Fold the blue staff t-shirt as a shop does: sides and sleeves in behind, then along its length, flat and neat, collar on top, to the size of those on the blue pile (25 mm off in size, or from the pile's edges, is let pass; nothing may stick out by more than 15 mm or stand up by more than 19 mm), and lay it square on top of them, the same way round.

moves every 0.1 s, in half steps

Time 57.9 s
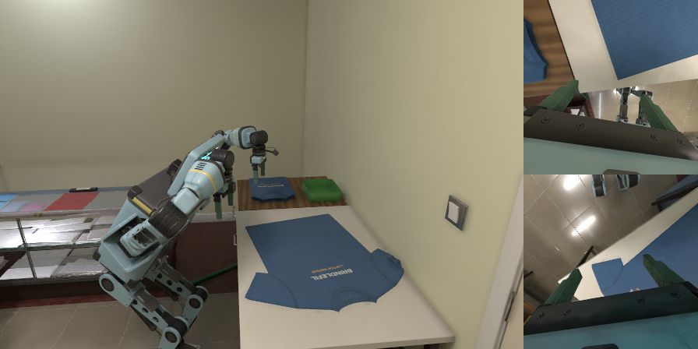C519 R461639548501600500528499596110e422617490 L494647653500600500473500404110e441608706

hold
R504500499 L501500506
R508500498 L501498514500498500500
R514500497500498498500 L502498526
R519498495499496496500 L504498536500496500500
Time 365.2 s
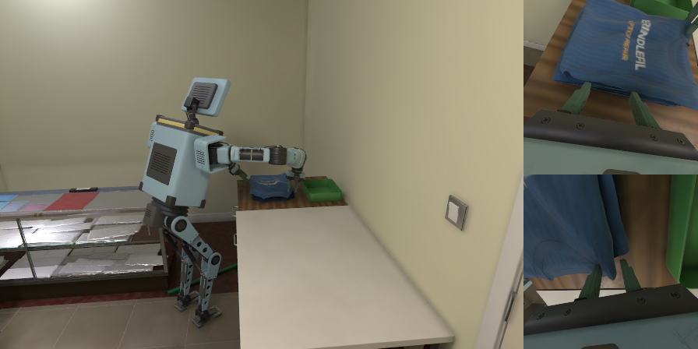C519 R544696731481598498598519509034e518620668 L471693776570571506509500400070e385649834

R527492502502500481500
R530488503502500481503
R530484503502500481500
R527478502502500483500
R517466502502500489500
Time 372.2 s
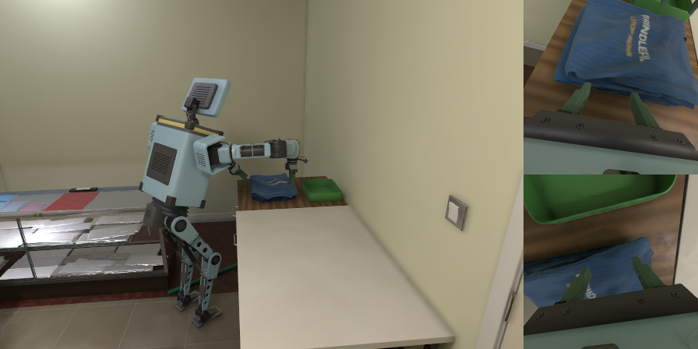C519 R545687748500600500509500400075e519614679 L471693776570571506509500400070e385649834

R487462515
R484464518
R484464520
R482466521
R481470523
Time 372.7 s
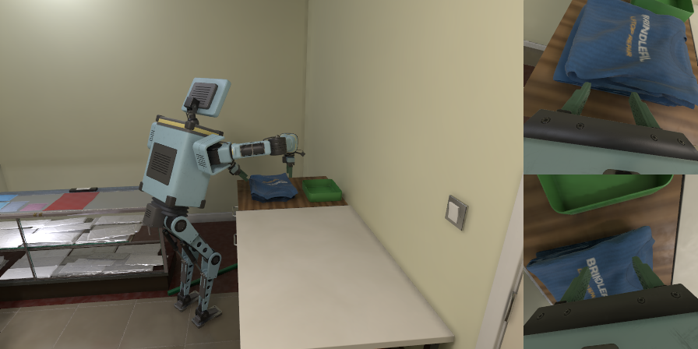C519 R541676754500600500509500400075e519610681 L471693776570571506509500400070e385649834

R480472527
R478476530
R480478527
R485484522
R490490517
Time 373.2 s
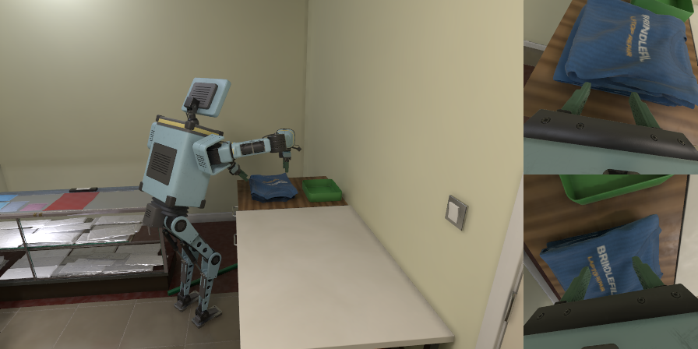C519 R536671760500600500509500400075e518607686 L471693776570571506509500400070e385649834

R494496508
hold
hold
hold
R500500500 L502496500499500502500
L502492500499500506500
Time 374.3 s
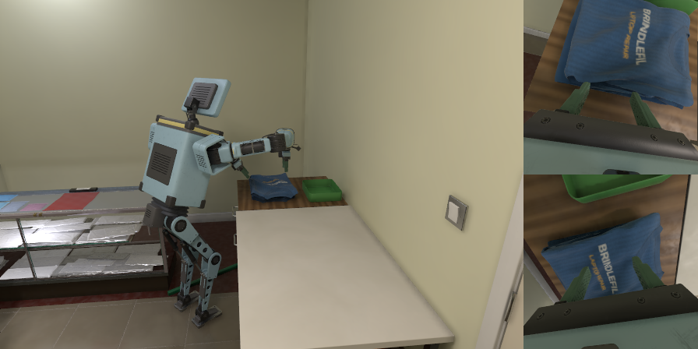C519 R535670761500600500509500400075e518607687 L473687775557582505509499400073e392642832

L512472491498500525500
L514472489498500525500e540458478
L514472490498500525500
L516472490498500527500
L516476490496500528500
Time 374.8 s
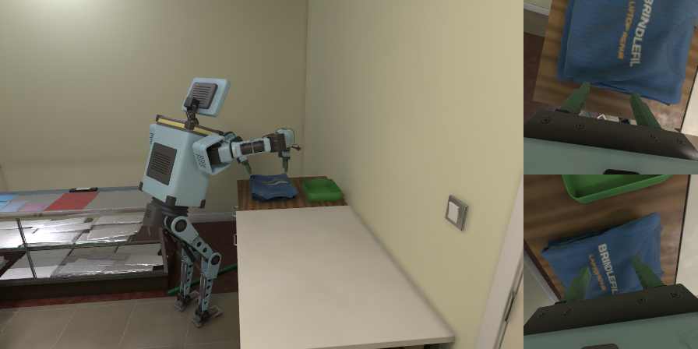C519 R535670761500600500509500400075e518607687 L477680773538592504510500400073e402632826

L518476490496502528500
L518478490498502527503
L518480488498500525500
L516482490498500525500
L515484492499500521500
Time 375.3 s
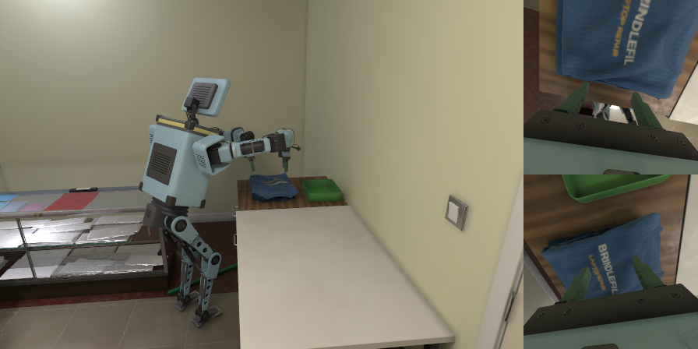C519 R535670761500600500509500400075e518607687 L482673770512599501509500400076e412626816

L513488493500500516500
L511492493499500513500
L507494494498500509500
hold
hold
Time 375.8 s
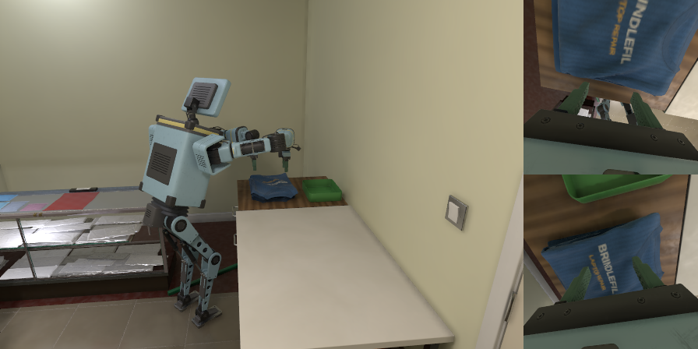C519 R535670761500600500509500400075e518607687 L484672769504600500509499400076e417624809

hold
L503502497
L505506495501500498505
L508512490
L509516486501500496507
L510520481501500494500
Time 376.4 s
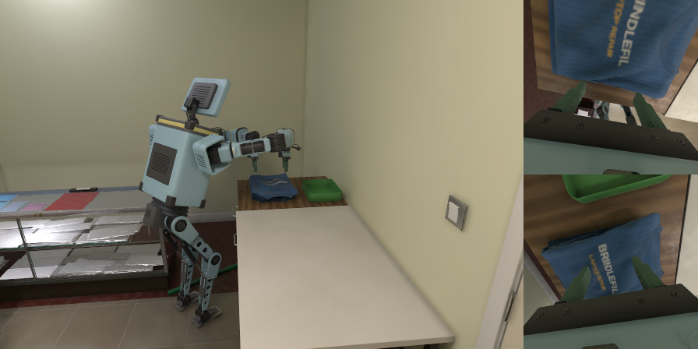C519 R535670761500600500509500400075e518607687 L486674767506600500509500400085e417625808

L510524481501500494505
L512526483501500494500
L512528483501500494505
L512528483501500494500
L512530483501500494505
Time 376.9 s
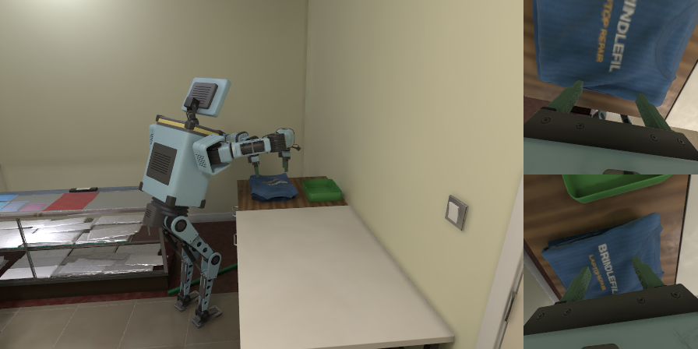C519 R535670761500600500509500400075e518607687 L489681762511599501509500400095e419629805

L511530485501500494500
L511530485501500494500e504508489
L511532485501500496500
L509532486501500498503
L508532490
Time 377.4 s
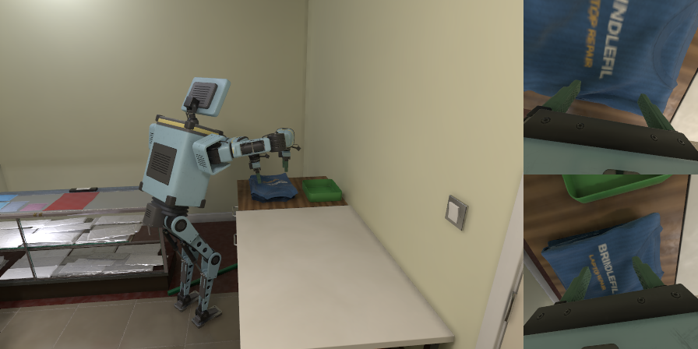C519 R535670761500600500509500400075e518606687 L492690758516599502509501400103e420633801

L508526492500500498500
L505522495500500498500
L501516496
L502516500
L502518500
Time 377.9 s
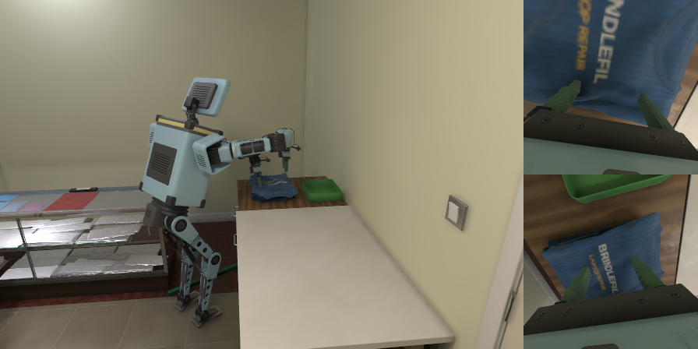C519 R535670761500600500509500400075e518606687 L493695757517599502509501400103e420636799

L500516500
L498512499
L494508499
L492504500
L492502502
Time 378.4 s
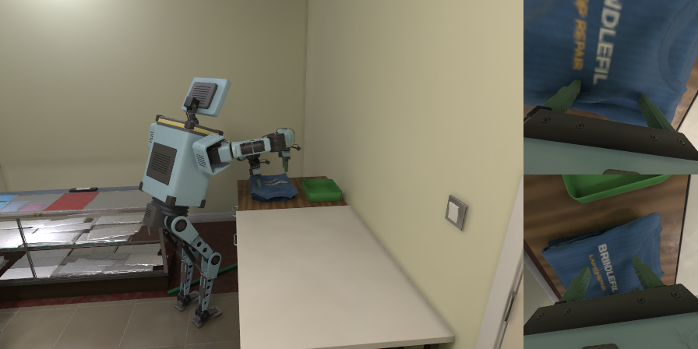C519 R535670761500600500509500400075e518606687 L492698756517599502509500400103e419637799

L492502500
L492500500
L492500500
L492498500
L491498498
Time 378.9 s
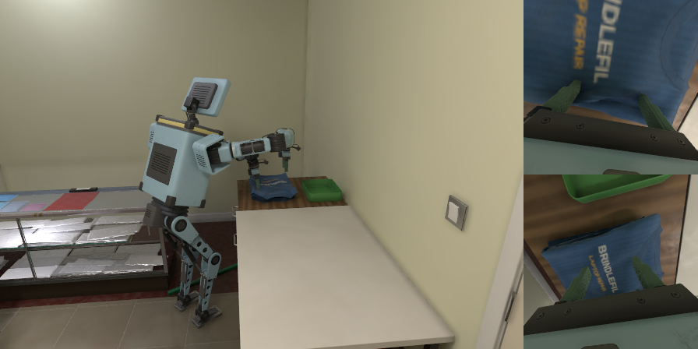C519 R535670761500600500509500400075e518606687 L490698756517599502509500400103e419638801

L496490499
L500482500
L500472500
L500464500
L500468500
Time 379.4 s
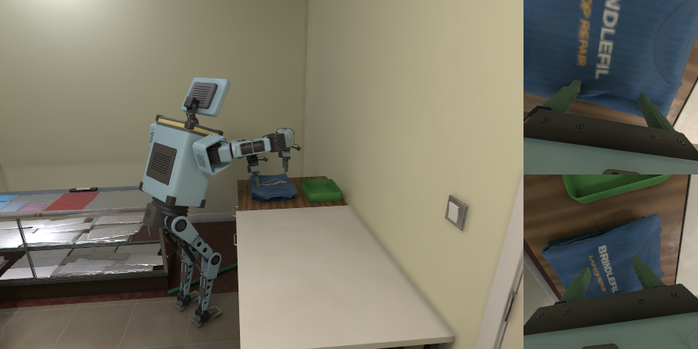C519 R535670761500600500509500400075e518606687 L489694756517599502509501400103e419635802

L499478502
L497478505499500504500e503482503
L496470507499500506500
L494466508499500506500
L494464510499500506500
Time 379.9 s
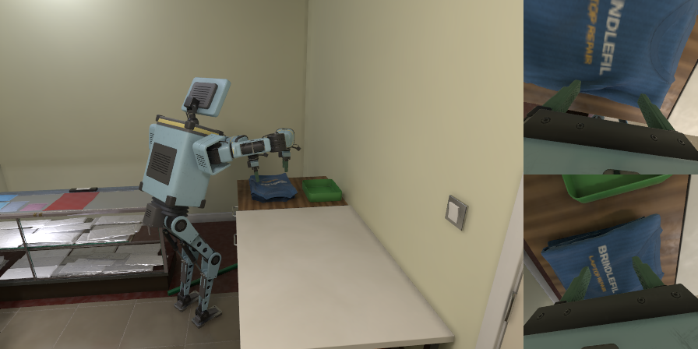C519 R535670761500600500509500400075e518607687 L488685758513599502509500400103e419631803

L493466514499500506500
L493466516499500506500
L492468518500500508500
L490470521500500508500
L491474525499500506500
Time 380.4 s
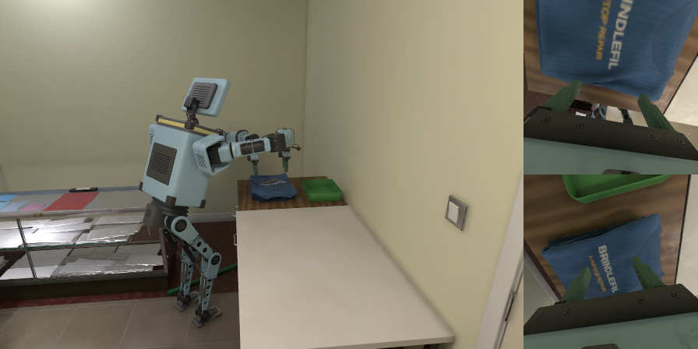C519 R535670761500600500509500400075e518607687 L486677761507600501509501400103e419626805

L493476524499500504500
L494482520499500504500
L495488514
L497494507500500502500
hold
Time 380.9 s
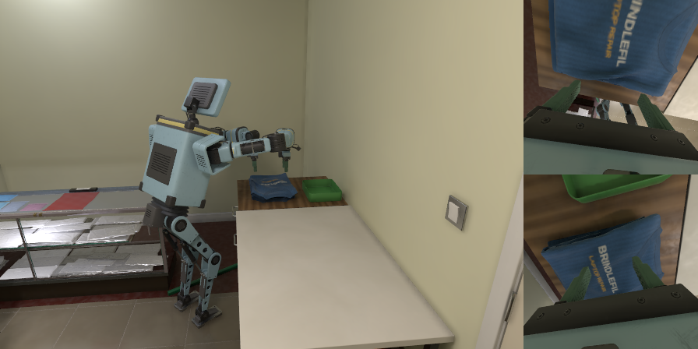C519 R535670761500600500509500400075e518607687 L485672767504600501509500400103e418624807

hold
hold
R498504511500500498497 L501504506500500500495
R497510521501500496500 L503510514500500500483
R496518534501500494493 L506518525
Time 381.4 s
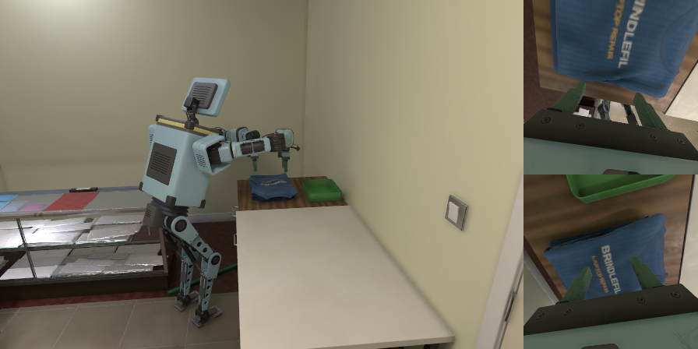C519 R535671763501600500509500400072e518607689 L485673768504600501509500400086e418624808

R494522543501500494485 L508522533500500498487
R492526551501500494500 L509526537e490506517
R490526556500500492492 L509528539500500498487
R490526556500500492500 L510528541
R490526556502500491492e485504557 L510528541501500498487
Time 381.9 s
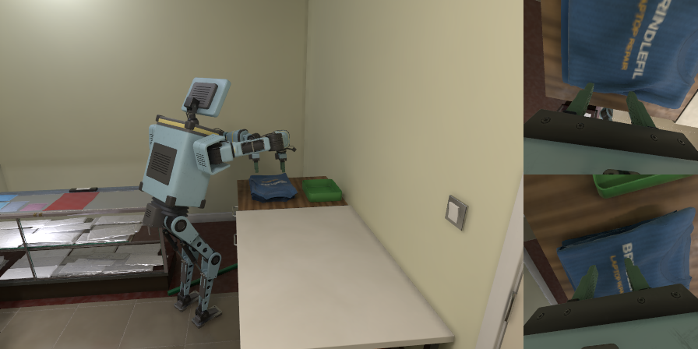C519 R533679778508600500509500400042e515610702 L488680779505600500509500400053e415627811

R490528556502500491500e482506556 L510528541501500498500
R490526556502500489492 L510526541500500498488
R492528553500500492500 L507526539500500498500
R493522549502500491500 L508524533500500498495
R493516539 L508518525
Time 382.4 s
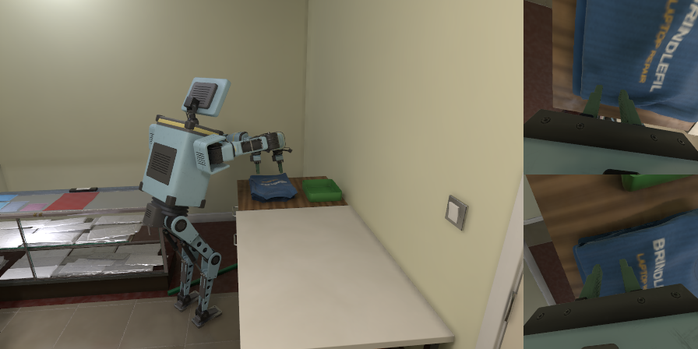C519 R530685791516599501509500400033e510613716 L490687788506600500509500400030e413630813

R496512526501500496500 L505512519
R499506513
R500502502500500498497
L502500500
hold
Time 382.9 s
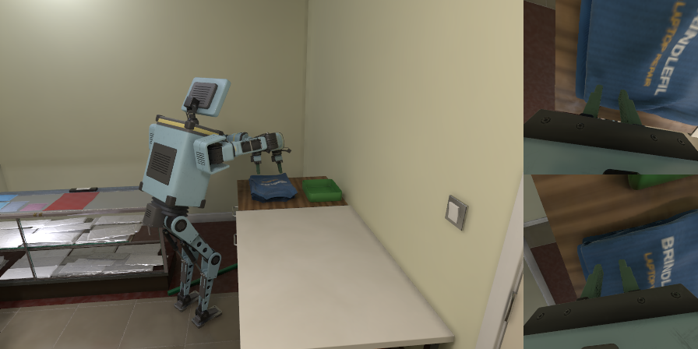C519 R530687794518598501509500400030e508614720 L490688791506600501509500400030e413631813

hold
hold
R498512500500498502500 L500510500500500498500
R498524500 L500520500
R498532500 L498530500
R500530502 L500530500
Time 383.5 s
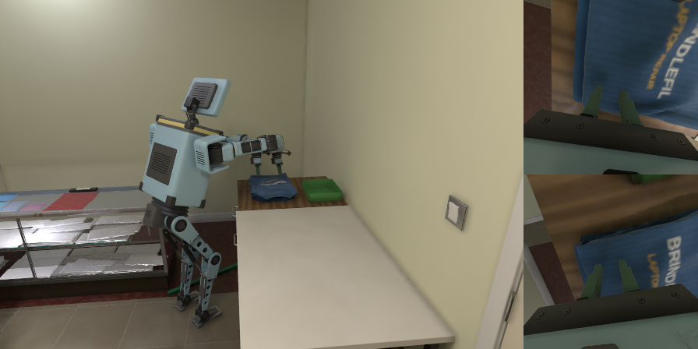C519 R530692795517599502510500400030e508616720 L490693791507600500509500400030e413633813

R500528500 L500528500
R500524498 L500524500
R500518500 L500520500
R500512500 L500514500
R500508500 L500508500
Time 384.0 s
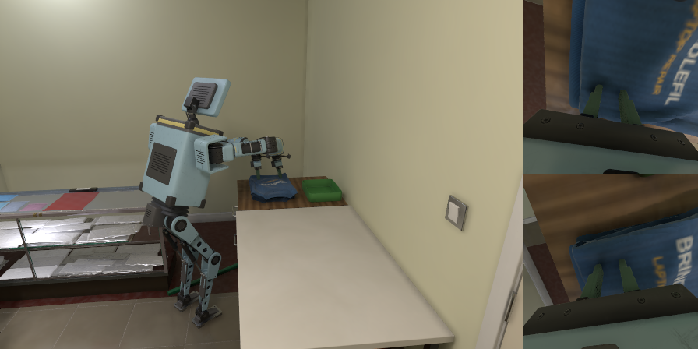C519 R530697794517599502510500400030e508620721 L490698791507600500509500400030e412637812

hold
R500502502 L500500502
R499502504 L499500504
R497500507 L500500508
R498500511 L499500513
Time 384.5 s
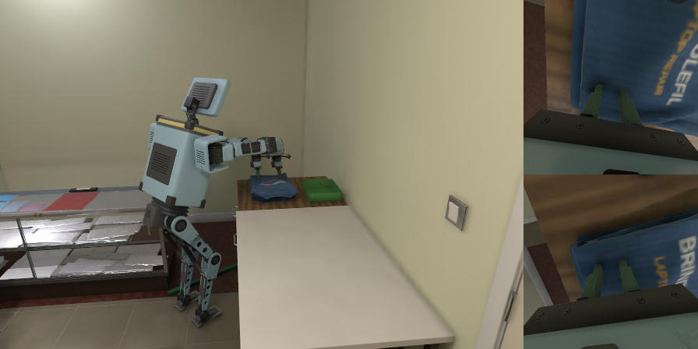C519 R529697795517599502510500400030e507620722 L490698792507600500509500400030e412637813

R499500513 L499500515
R499500513 L499500515
R500500510 L499500513
R499500506 L498500509
R499500504 L499500504
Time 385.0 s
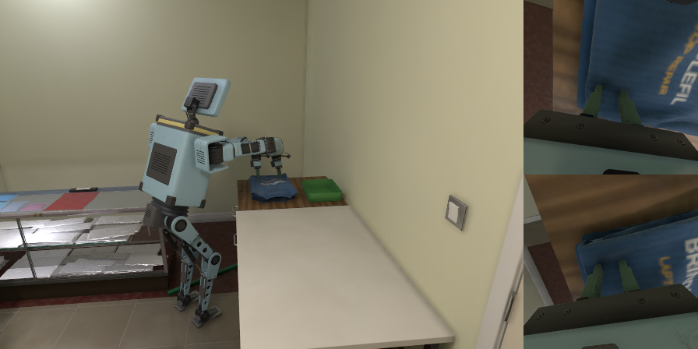C519 R529697798517599501510500400030e505621725 L490698795507600500509500400030e411637814

hold
hold
hold
R502504500 L500504500
R502506500 L500506500
R500504502 L500506502
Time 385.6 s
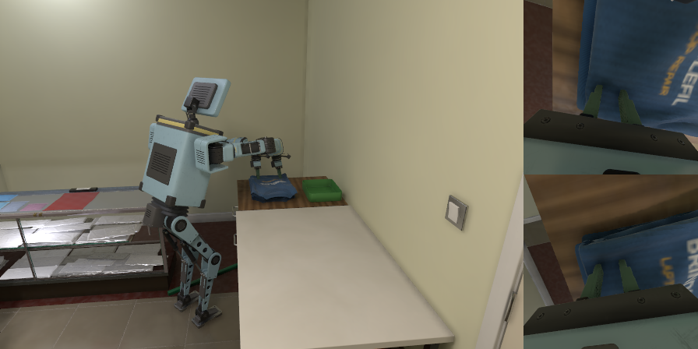C519 R529698798517599502510500400030e505622725 L490699795507600500509500400030e411637814

R499502506 L501502504
R498502509 L499500506
R498502509 L500500508
R498500509 L500500508
R498500509 L499500506
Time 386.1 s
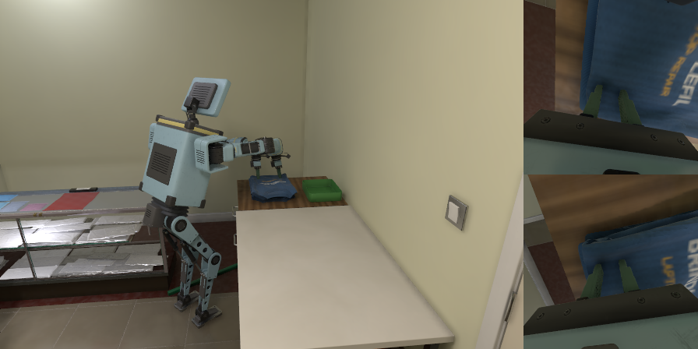C519 R529698800517599502510500400030e504622727 L490699797507600500509500400030e411637814

hold
hold
hold
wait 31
R500492502500500500503 L500492500502500500503
R502484501500500500507 L500480500501500498507e498484509
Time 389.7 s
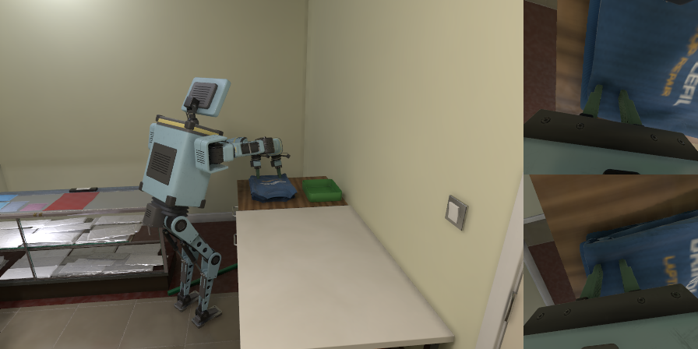C519 R529697801517599501510500400033e503622728 L490698797507600501509500400033e411637815

R502472500 L498468500e497478513
R500466498500500500509 L496464501500500498509
R501460496 L496464499501500494500
R500456492500500500512 L495466497502500489511
R503454477 L488470495502500483500
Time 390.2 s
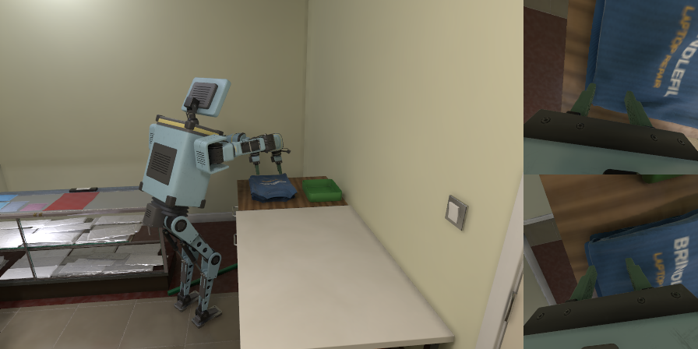C519 R529689800517599502510500400053e505617725 L489690797511599501509500400053e408632819

R505454462500500500513 L480472486501500479512
R508458449 L473476480501500477500
R509460440500500502510 L470480476503500477511
R510468436 L470486476503498477500
R509472440498500500504 L472490476501500477504e466504529
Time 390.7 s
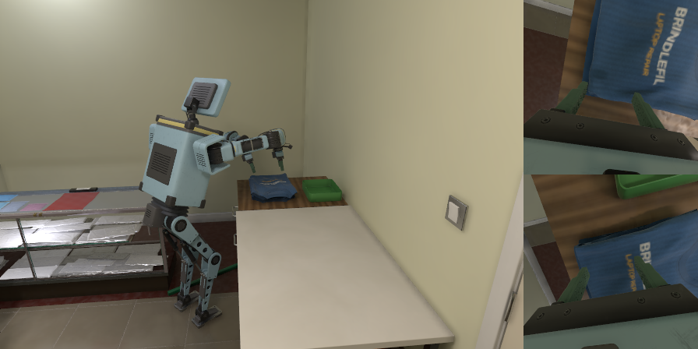C519 R531677786517599502510501400081e513609710 L482684791533594504510501400080e398633830

R507478443498500500500e515478443 L474498477501500479500
R507480443499500502504e513480443 L478502478503500479505
R509480442e512484446 L480506476503500479500
R509482442499500502504 L480510476501500477504
R509482442 L480514476501500477500
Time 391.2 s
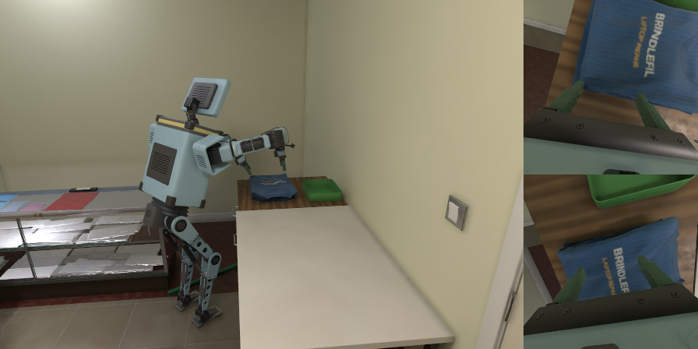C519 R533671771516599502510500400093e516604694 L476684785552585505509500400093e390637835

R509486440500500502504 L482518475501500479503
R507490443499500504500 L484522475503500479500
R508492447 L484524477502500481503
R507494453 L487522480500500484500
R505496462500502500503 L490520484501500485500
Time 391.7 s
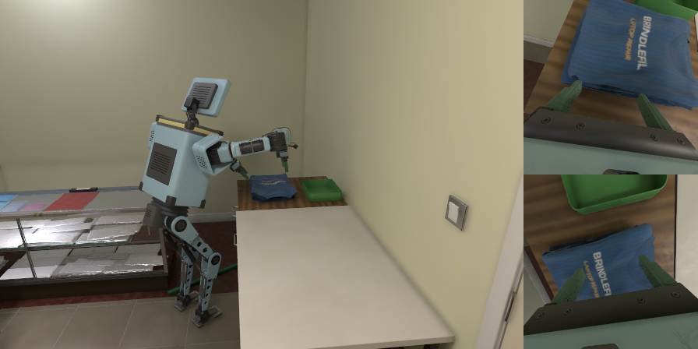C519 R535668757514599501510500400097e518604680 L471689779565575506509500400099e385647834

R503500470 L493516487502500489500
R503500479 L494512491501500494500
L497506495
R500500498
hold
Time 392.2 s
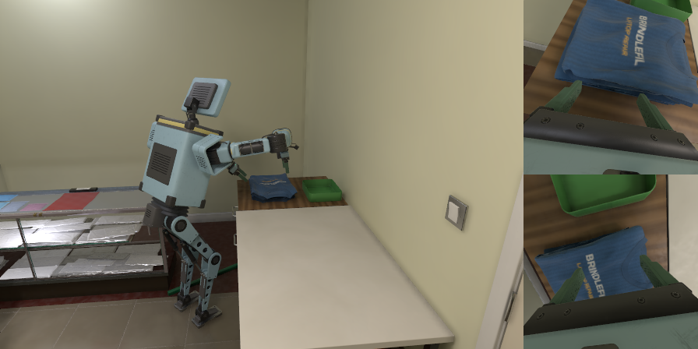C519 R536668751514599501509500400100e518604675 L470692776571571506509500400099e383651834

hold
R501496494 L499494502500500502500
R501492485 L499486502499500506500e509478504
R501486477 L497474505499498513500
R501484471 L497466507500500516500
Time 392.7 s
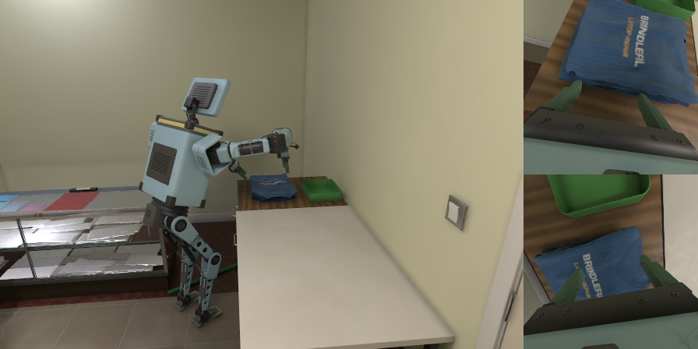C519 R536666748514599501509500400100e517604672 L469688777566575506510500400099e385647834

R500480465500498502500 L496460509499500521500
R499478461 L496456511499500523500
R501476459 L496454511499500523500
R501476459 L496454511497500523500
R501476461 L499454513497500523500e518450500
